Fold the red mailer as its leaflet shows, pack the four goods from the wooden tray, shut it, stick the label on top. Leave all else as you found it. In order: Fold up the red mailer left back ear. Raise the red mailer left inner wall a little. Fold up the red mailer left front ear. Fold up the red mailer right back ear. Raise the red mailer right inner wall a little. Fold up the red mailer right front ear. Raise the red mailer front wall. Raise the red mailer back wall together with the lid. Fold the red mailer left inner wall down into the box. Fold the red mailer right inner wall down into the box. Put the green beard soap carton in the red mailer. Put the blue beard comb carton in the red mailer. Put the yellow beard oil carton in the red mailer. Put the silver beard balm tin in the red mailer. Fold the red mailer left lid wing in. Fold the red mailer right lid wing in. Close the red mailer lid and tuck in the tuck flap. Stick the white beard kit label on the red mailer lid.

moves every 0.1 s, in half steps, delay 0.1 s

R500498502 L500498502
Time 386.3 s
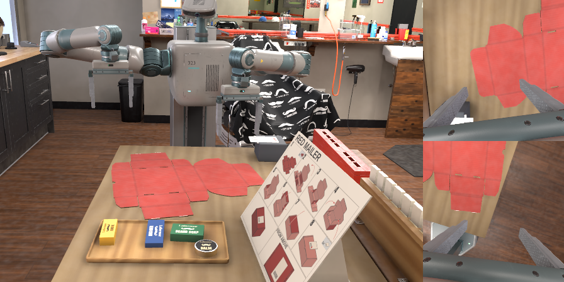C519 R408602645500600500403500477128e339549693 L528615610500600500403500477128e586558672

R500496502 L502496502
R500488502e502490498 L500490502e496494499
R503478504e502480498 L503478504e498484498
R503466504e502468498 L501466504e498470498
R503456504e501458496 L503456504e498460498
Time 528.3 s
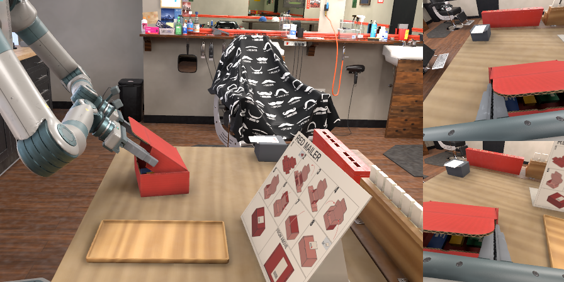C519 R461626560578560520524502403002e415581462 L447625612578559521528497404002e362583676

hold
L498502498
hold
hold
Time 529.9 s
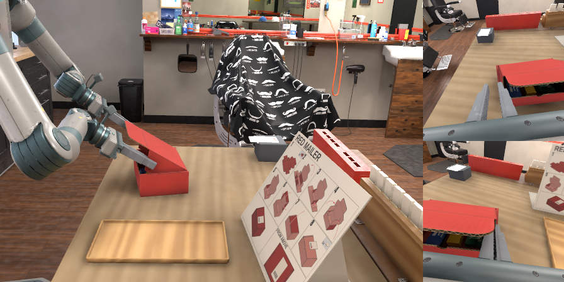C519 R460627560581555521525501403002e413582461 L433613618575563520527498404022e355581683

L509394472486502562500e639446472
L515412422484504564500e677438434
L517440380483504569522e697420412
L520472351484504564500e693402403
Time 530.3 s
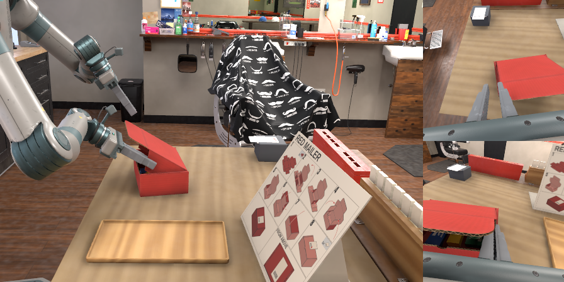C519 R460627560581555521525501403002e413582461 L434598613549586512526499403022e374571682

L520494341487502558500e674392400
L521518357491500538500e632406413
L518538386494500522500e592428429
L512540426e552456455
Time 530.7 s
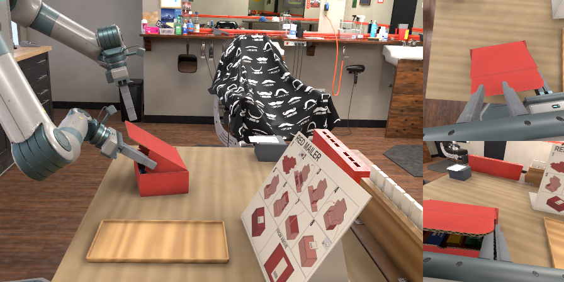C519 R461627560581555521525501403002e413583461 L438598589522597506525501403044e403556666

R496498501502500500520
L502510487498500500500
hold
hold
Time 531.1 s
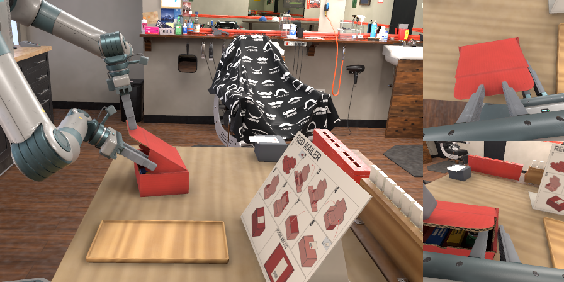C519 R460628559581555522525501403022e413583461 L440603582520598506525500403044e409550660

R498496500
R476482494
R450464485e492500489
R440448457
R449440427498498500500
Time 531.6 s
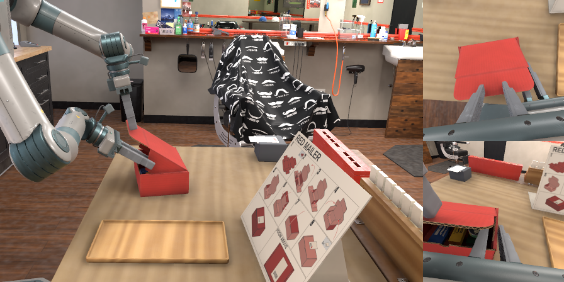C519 R458625559581555522525502403022e412583460 L440603582520598505525500403044e409550660

R480454408484482509500
R511470412468460523500e549374386
R544484436458442533500e583340402
R563490467455432540500e597330432 L498500500
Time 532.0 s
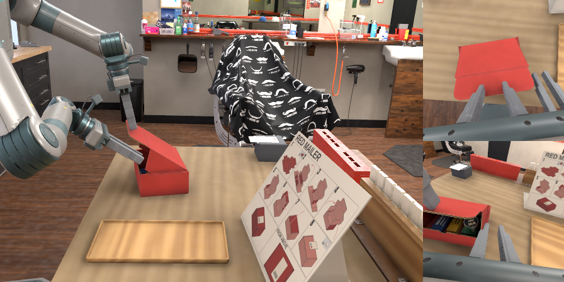C519 R452618546576560525533496406022e413573446 L440603582520598505525500403044e409550660

R572492502461430538500e599346472 L492516500e500498502
R573488530467430539500e597364507 L481538498e501496504
R571488551474430536500 L473558495e495506503
R569486562480430534478 L468566494e488520500
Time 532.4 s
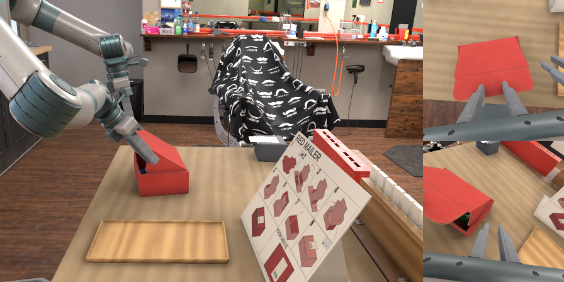C519 R463617543550580532568487428022e428548439 L439605582520598505525500403044e409550661

R557490574485430529500 L470570494
R545492585491430526500 L473572495
R527498595496430521500 L477570496
R512504602501430516500 L481568498
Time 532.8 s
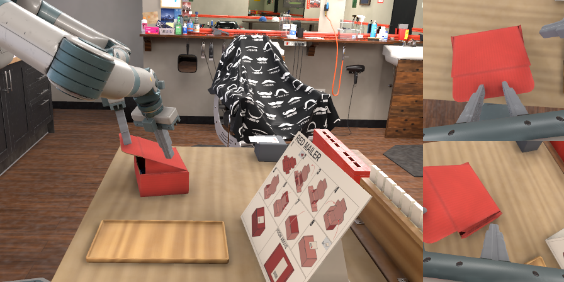C519 R474616554520590538592495461000e442534449 L435616580520598505525500403044e407554660

R499508606506430509500 L485566499
R493512607509430504500 L490562500
R489522610510438498500 L492546502
R490536612509448496500 L494526501
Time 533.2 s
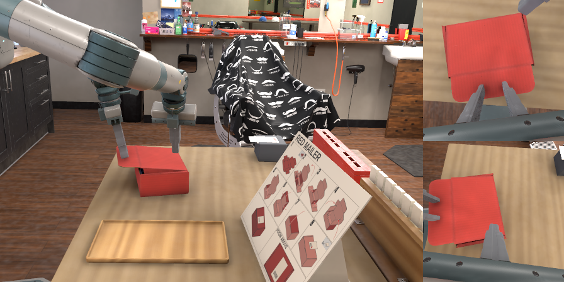C519 R476617571497590543600503500000e451532465 L432628580520598505525500403044e403561659

R487552600507464495500 L496510501
R488564582
R490560551
R493550526
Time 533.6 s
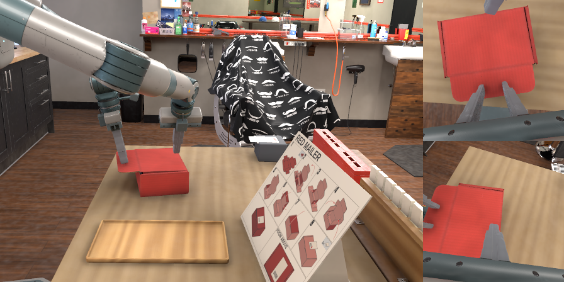C519 R475625588488589545597501524000e453540482 L432631580520598505525500403044e402562659

R496530509
R498514500e498506509
Re501500506
hold
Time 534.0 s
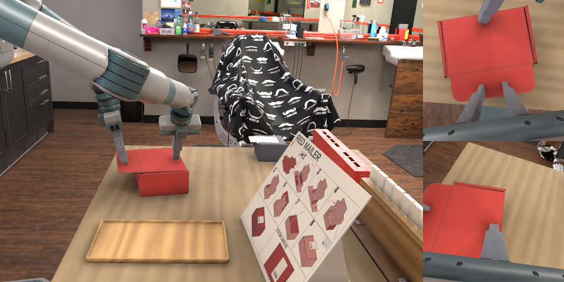C519 R474631591488588545597500525000e452544486 L432631580520598505525500403044e402562659

hold
hold
hold
R498510502500498500500 L494516499500498502500e498502498
R499514504 L487534498498498502500e493510497
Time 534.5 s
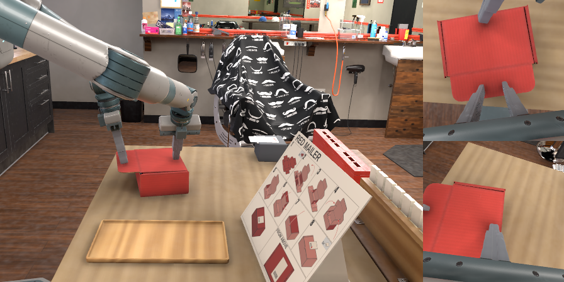C519 R474631591488588545597500525000e452543486 L432631580520598505525500403044e402562659

R499516506 L481546496499498504500
L477550496499498506500
L477552496
L481558498499500504500
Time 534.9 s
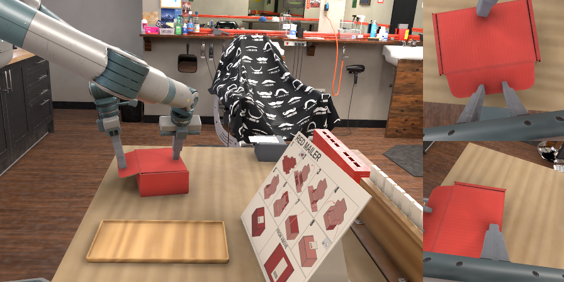C519 R474631591488588545597500526000e452543487 L430636579519598505526500403044e400564659

L490560502
L501556506
L516544509
L531530512
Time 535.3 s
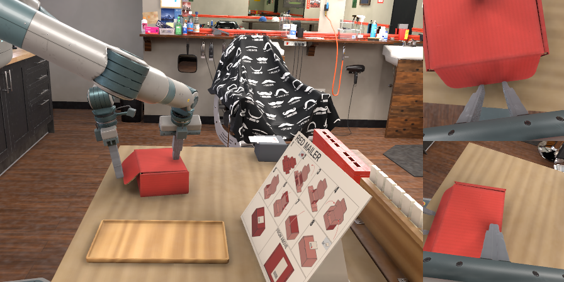C519 R474631591487588545597501526000e452543487 L428644579518598504526500403044e397569658

R496516503 L544510514
L542496514e515482501
L518490507
L487488498
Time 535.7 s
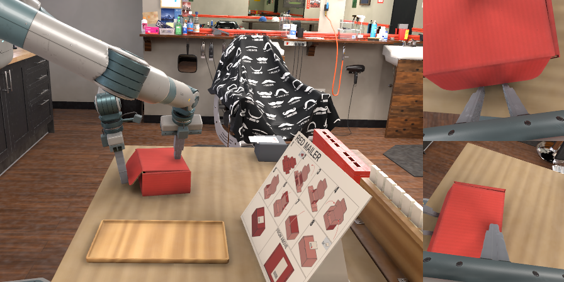C519 R476631592488588546597499526000e452543488 L433649580516599504526500403044e398569657

L466486492
R492514500 L457486490
R505498503 L468488494
R524484508
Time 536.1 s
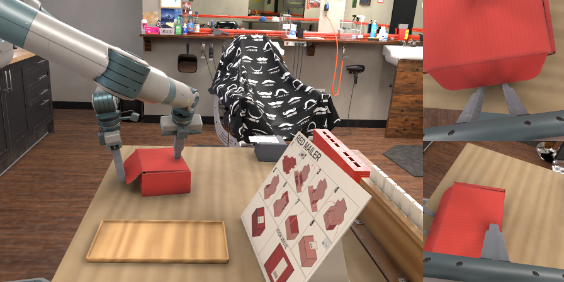C519 R475631592488588546597499526000e452543488 L429647579517598505526500403044e397569658

R548486515
R560496517
R545520513
R520536506
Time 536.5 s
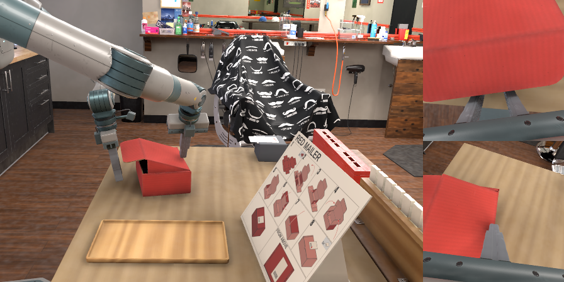C519 R482630594487588545597500526000e453543492 L427647579517598505526500404044e397570658

R491536498
R476524492e495512497 L500498498
R476512492 L509494502501500496500
L519488504503500493500
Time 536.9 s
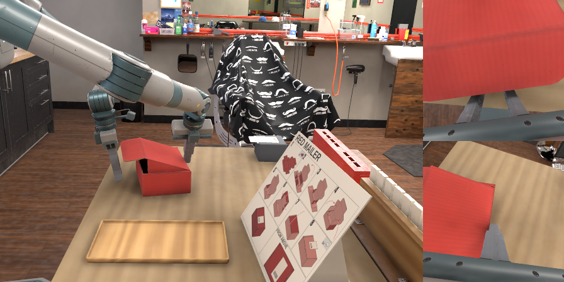C519 R483635594488588545597500526000e451546494 L427646579517598505526500403044e397570658

R489502498 L526478507502500489500
L528468509504500489500e515480503
L528460509504500487500e517476505
L531456510504500487500e519474504
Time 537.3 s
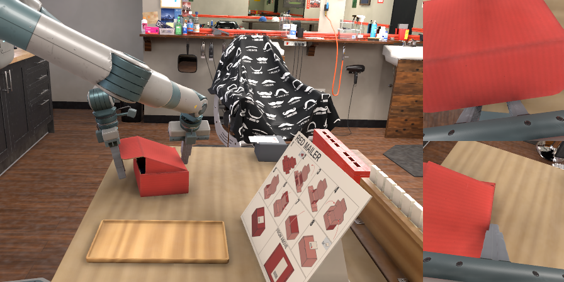C519 R481636594488588545597500526000e451546493 L431644580521597506526500403044e398568658

L530452508504500489500e520474506
L533450510504500489500e520474506
L537450511504500489500e520472506
L539456513502500489500
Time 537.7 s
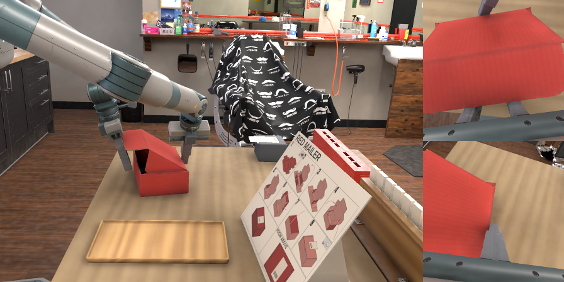C519 R481636594488588545597500526000e451546493 L436636581528596508526500404044e401564658

L543466512
L544480514501500496500
L541496512
L535508511
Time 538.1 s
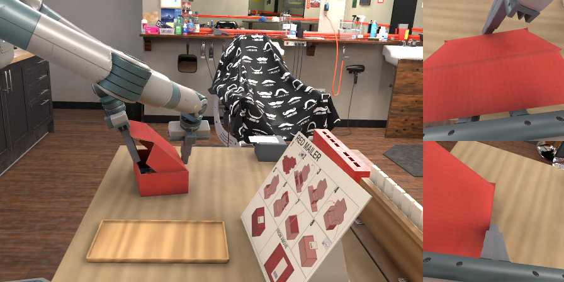C519 R481636594488588545597500526000e451546493 L443630583533594509527500404044e403560659

L524522508
L511530504
L502528502
hold
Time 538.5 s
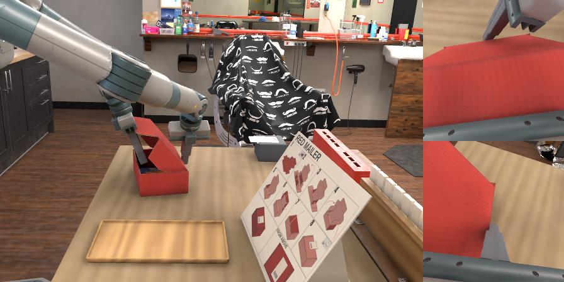C519 R482636594488588545597500526000e451546493 L447633584533594509526500404044e403561659

hold
hold
hold
L494496501502502491500e502498500
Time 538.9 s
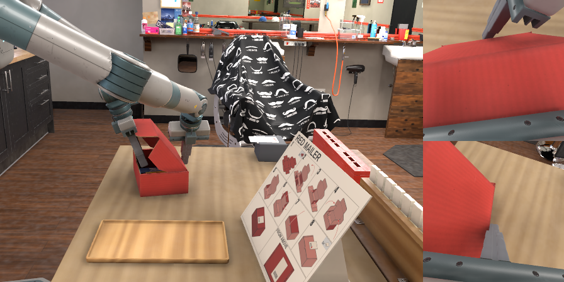C519 R482636594488588545597500526000e451546493 L448635584534594509527500404044e402562659

L490486500506502480500
L481472498506502480500
L470460494504500487500
L442446485498500500500
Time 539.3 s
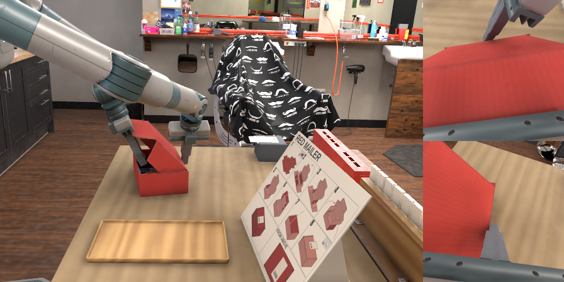C519 R481636594488588545597500526000e451546493 L447633584541590511526500403044e402562659

L414434478496500513500e508490498
L407408475494500524500e518478497
L418384479493500528500e540444496
L442378485493500528500e557410501
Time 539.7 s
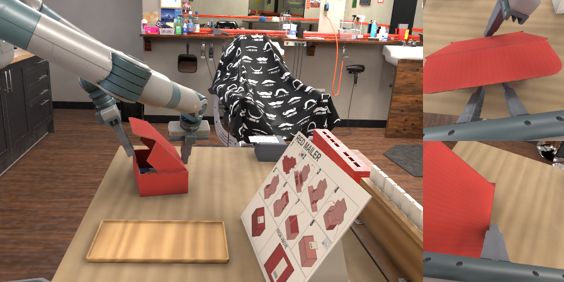C519 R481636594488588545597500526000e451546493 L436623582538592510526500403044e403561659

L464392491494500524500e562390506
L481428496497500517500e546412505
L489460498
L494484499
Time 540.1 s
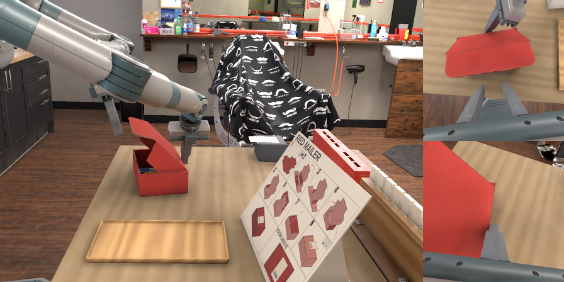C519 R481636594488588545597500526000e451546493 L428606580525596507526500403044e412547659

hold
hold
hold
L504472499499500504500e517456505
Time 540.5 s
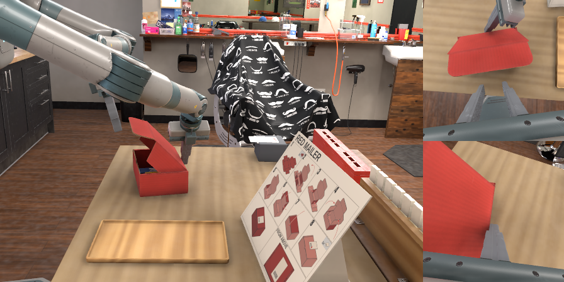C519 R481636594488588545597500526000e451546493 L428604579523597507526500403044e413544659

L510450500497498507500e524430509
L530442506e523424514
L545458513
L556482517
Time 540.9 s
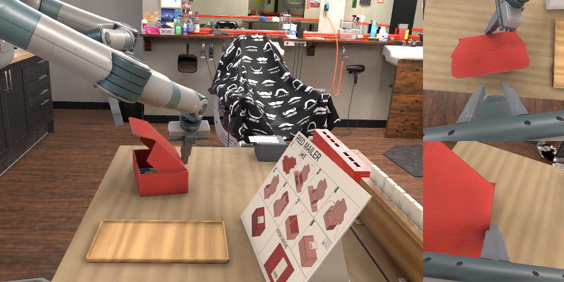C519 R481636594488588545597500526000e451546493 L430598580521598506526500404044e416536660

L556502517
L539520513
L520532506500500500500
L494544499
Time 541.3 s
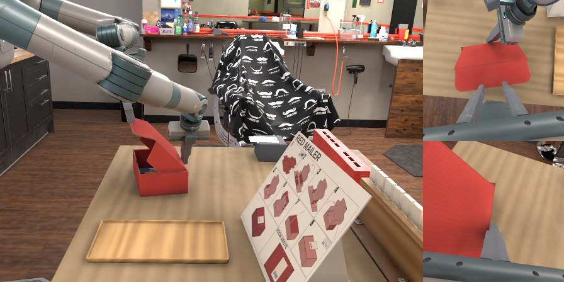C519 R481636594488588545597500526000e451546493 L439597582520598505527500404044e416533662

L478552494
L468560492
L466566491
L466574491e484546493
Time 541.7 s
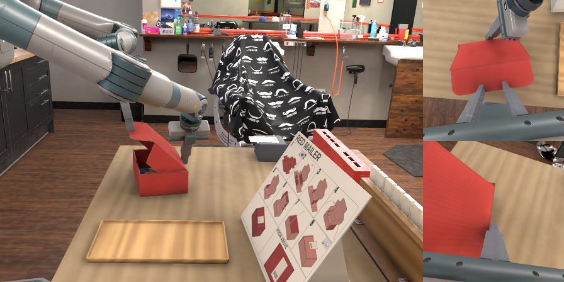C519 R481636594488588545597500526000e451546493 L437605582520598506527500404044e414538662

L468580492
L475588495
L483594497
L496594501e468562494
